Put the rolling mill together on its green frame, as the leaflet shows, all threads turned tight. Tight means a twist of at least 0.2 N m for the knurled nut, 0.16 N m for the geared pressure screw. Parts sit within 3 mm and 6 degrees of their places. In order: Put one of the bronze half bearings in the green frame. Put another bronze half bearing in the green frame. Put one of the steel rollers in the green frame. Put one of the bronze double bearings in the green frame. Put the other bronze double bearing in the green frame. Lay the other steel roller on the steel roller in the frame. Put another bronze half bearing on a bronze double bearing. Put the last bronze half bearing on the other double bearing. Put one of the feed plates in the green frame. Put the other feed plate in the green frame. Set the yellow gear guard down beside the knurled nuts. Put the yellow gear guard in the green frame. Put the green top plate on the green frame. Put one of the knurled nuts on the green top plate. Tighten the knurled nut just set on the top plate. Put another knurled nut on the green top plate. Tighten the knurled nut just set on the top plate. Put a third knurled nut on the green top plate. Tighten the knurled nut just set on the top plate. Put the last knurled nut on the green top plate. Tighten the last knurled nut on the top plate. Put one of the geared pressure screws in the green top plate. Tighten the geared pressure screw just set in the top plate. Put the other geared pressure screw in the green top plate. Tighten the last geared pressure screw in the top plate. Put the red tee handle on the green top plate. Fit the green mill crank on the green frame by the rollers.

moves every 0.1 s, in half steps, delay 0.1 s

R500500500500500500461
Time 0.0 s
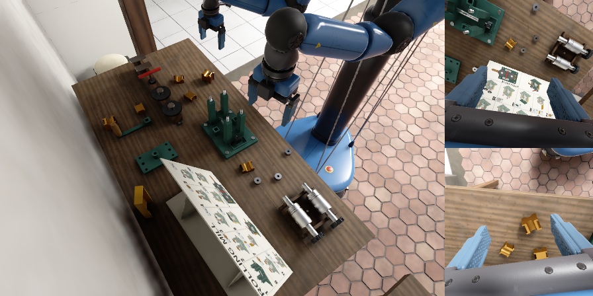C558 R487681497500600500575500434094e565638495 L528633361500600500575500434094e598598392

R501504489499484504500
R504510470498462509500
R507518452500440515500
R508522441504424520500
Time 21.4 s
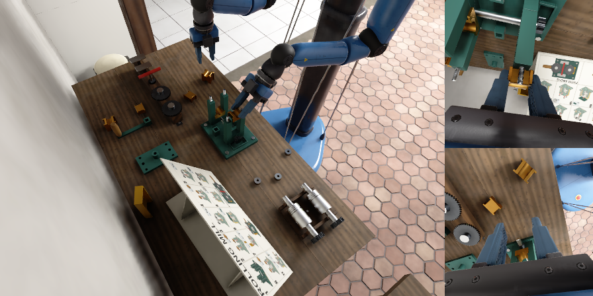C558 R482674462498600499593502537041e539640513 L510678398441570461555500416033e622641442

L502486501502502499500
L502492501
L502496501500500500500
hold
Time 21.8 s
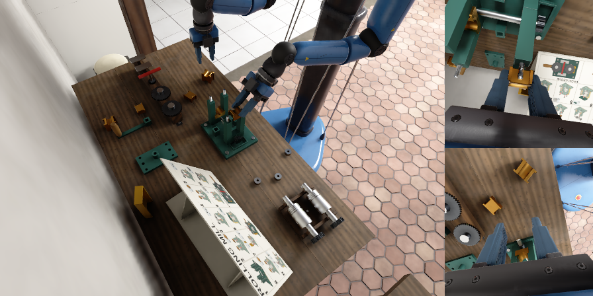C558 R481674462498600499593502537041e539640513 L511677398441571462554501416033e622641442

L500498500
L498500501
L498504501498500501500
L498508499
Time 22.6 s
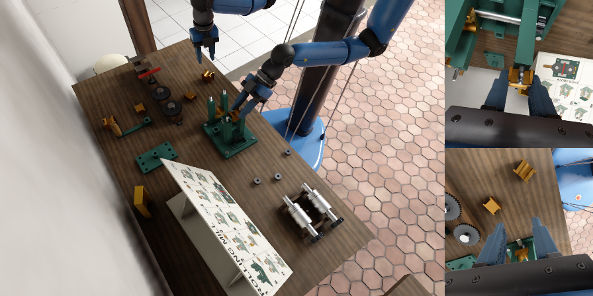C558 R481674462498600499593502537041e539640513 L510678398440570461555500416033e622641442

L500498500
hold
L499498498500500500500
L500500500
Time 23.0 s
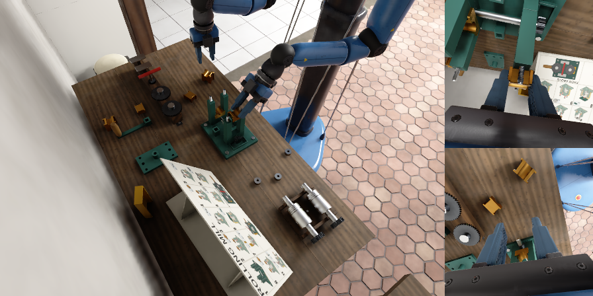C558 R481674462498600499593502537041e539640513 L510678398441571461555500416033e622641442

hold
hold
L502492501
L500484500
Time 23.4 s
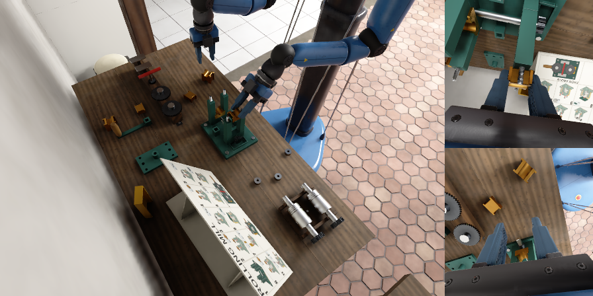C558 R482674462498600499593502537041e539640513 L510678398441570461555500416033e622641442

hold
L500494500
hold
hold
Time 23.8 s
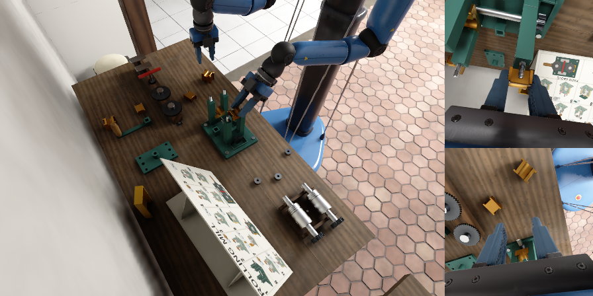C558 R481674462498600499593502537041e539640513 L510676398441571461555500416033e622641442

L501500502
L501504502
L501508502
L502508501
L502508499
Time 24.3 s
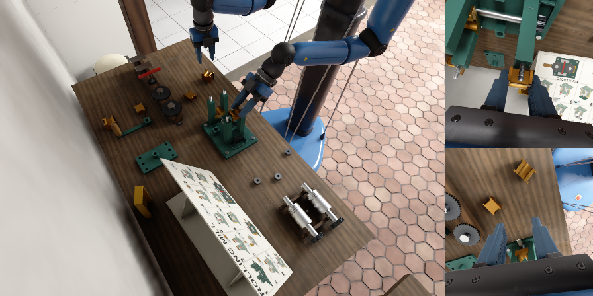C558 R481674462498600499593502537041e539640513 L510678398441570461555500416033e622641442

L502508499500498500500
L502510499499498498500
L500498500500500500500
hold
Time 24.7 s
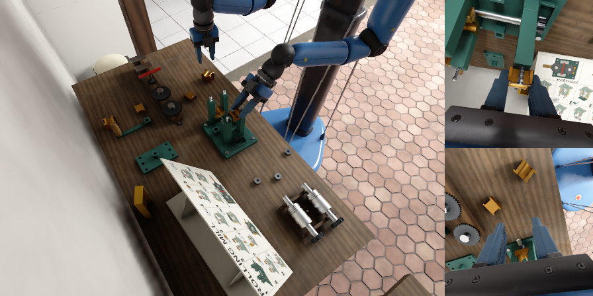C558 R482674462498600499593502537041e539640513 L510678398440570460555500417033e622641442

hold
hold
hold
hold
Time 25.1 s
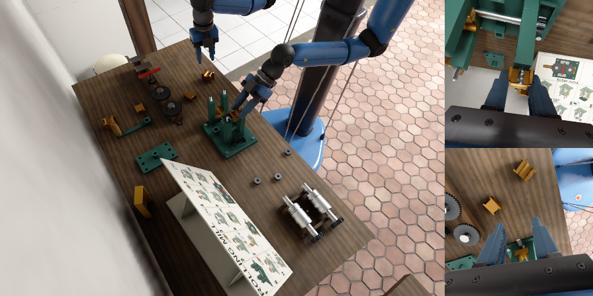C558 R481674462498600499593502537041e539640513 L510678398440570461555500416033e622641442

L502498501499500498500
L501492502
L500486500498500499500
L500488500
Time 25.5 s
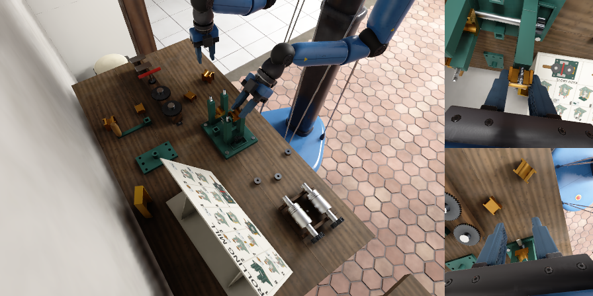C558 R481674462498600499593502537041e539640513 L510678398441571461555499416033e622641442

L500494500500500500500
hold
hold
hold
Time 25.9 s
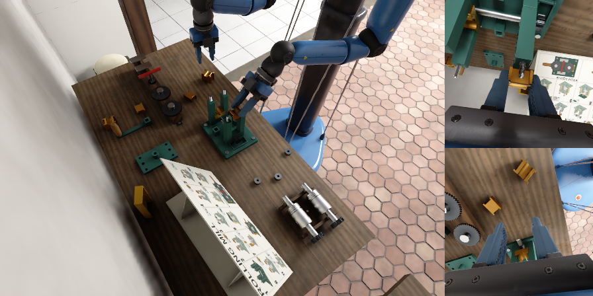C558 R481674462498600499593502537041e539640513 L510676398442571461555499416033e622641442

L501504502
L501508502502500501500
L502510499
L502508499501500502500
L500508500
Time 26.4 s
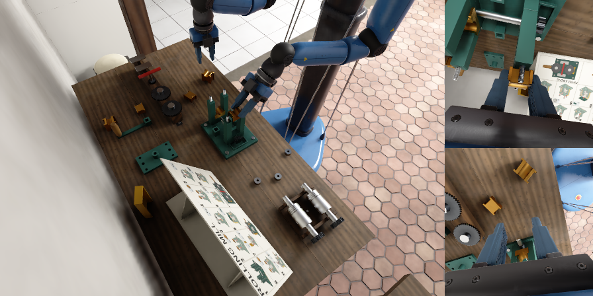C558 R481674462498600499593502537041e539640513 L510678398441571461555500416033e622641442

L501510502
L500498500500500500500
hold
hold
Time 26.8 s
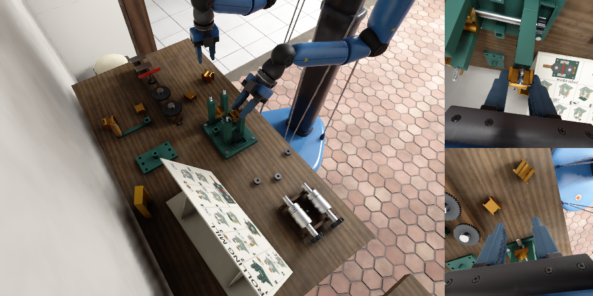C558 R482674462498600499593502537041e539640513 L510678398440570461555500416033e622641442

hold
hold
hold
hold
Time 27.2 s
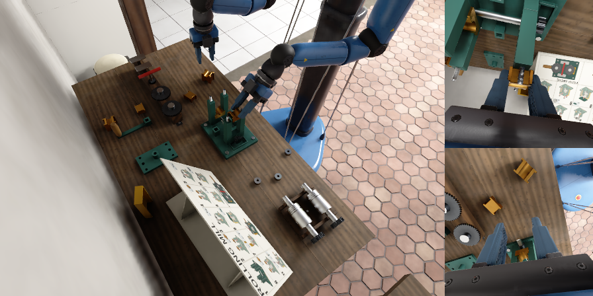C558 R481674462498600499593502537041e539640513 L510678398441570461555500416033e622641442

hold
L498496499
L498500499499500498500
L500504500
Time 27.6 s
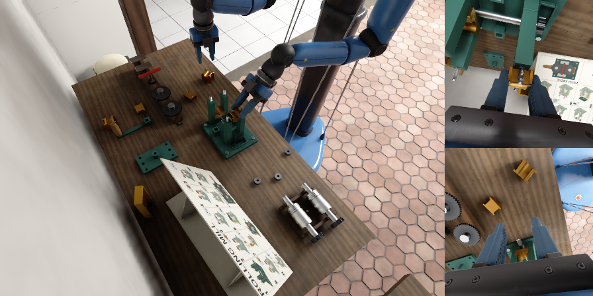C558 R481674462498600499593502537041e539640513 L510678398441570461555500416033e622641442

L501508502
L502512501
L500498500500500500500
hold
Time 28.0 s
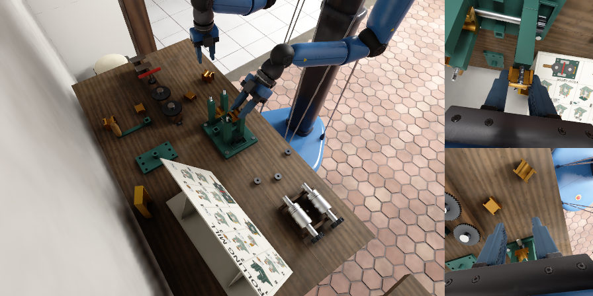C558 R482674462498600499593502537041e539640513 L510678398440570461555500417033e622641442

hold
hold
L502498501
hold
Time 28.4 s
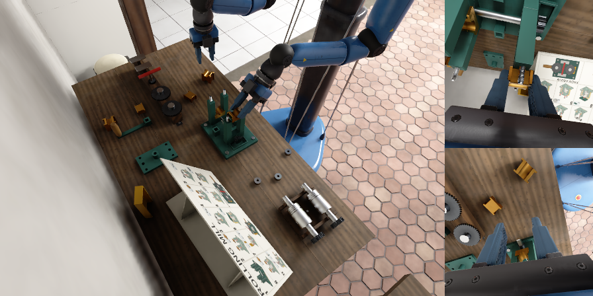C558 R481674462498600499593502537041e539640513 L509678398441571461555500416033e621641442

hold
L500498500
L498498499
L498502499
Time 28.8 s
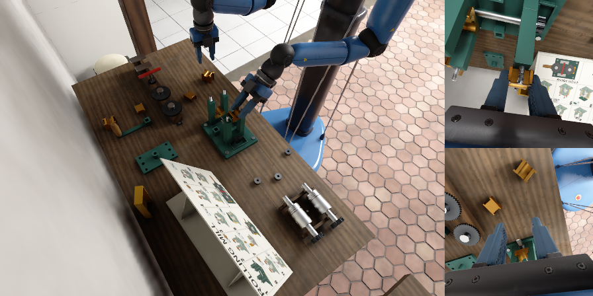C558 R482674462498600499593502537041e539640513 L510678398441571461555500416033e622641442

L499506498
L502508499
L502506501502502499500
hold
